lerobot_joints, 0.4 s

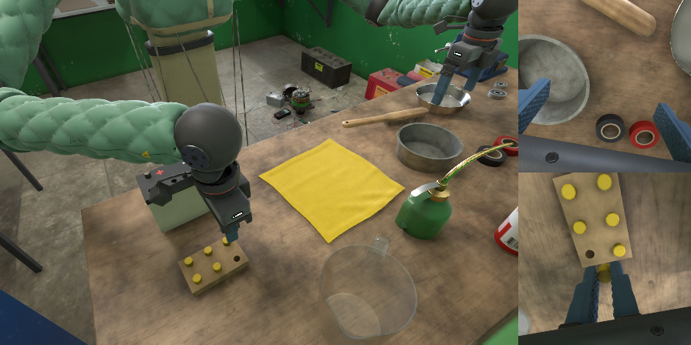R joints 58 37 -63 89 64 -95 -48, 854 -215 963, 1 0 -100, -100 -5 -1, 14. L joints 41 44 -30 95 56 -109 27, 808 420 1020, 0 0 -100, 0 100 0, 110. Torso joints 822. Base. Camera 1150 -290 1396, -64 31 -70, 48 88 -5
{"right_j1.pos": 58.4, "right_j2.pos": 37.2, "right_j3.pos": -63.4, "right_j4.pos": 89.0, "right_j5.pos": 64.4, "right_j6.pos": -94.5, "right_j7.pos": -48.2, "right_grip.pos": 13, "left_j1.pos": 40.6, "left_j2.pos": 44.1, "left_j3.pos": -30.4, "left_j4.pos": 94.9, "left_j5.pos": 56.4, "left_j6.pos": -109.4, "left_j7.pos": 26.5, "left_grip.pos": 100, "t1.pos": 822.4, "forward.pos": 0.0, "left.pos": 0.0, "turn_left.pos": 0.0}

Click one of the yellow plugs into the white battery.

{"right_j1.pos": 59.2, "right_j2.pos": 41.5, "right_j3.pos": -61.8, "right_j4.pos": 101.2, "right_j5.pos": 68.3, "right_j6.pos": -100.0, "right_j7.pos": -40.9, "right_grip.pos": 0, "left_j1.pos": 40.6, "left_j2.pos": 44.0, "left_j3.pos": -30.5, "left_j4.pos": 94.8, "left_j5.pos": 56.3, "left_j6.pos": -109.4, "left_j7.pos": 26.5, "left_grip.pos": 100, "t1.pos": 822.3, "forward.pos": 0.1, "left.pos": 0.2, "turn_left.pos": 0.0}
